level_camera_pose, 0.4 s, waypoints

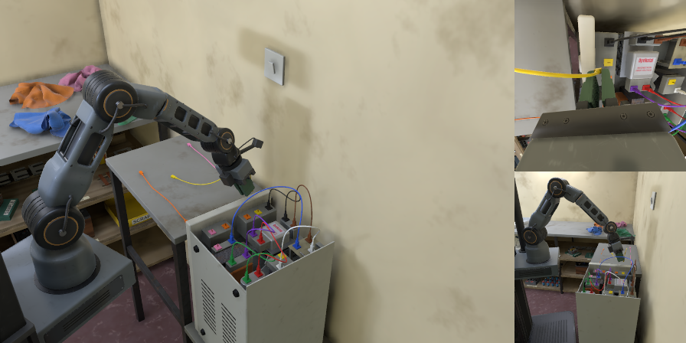R -25 845 1194, 41 91 9, 70 -25 -67, 9. Camera 968, 0 55 84, 100 -1 0
R494711549541591509570475433009

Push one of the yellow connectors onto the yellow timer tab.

R502718544536590526558500419000
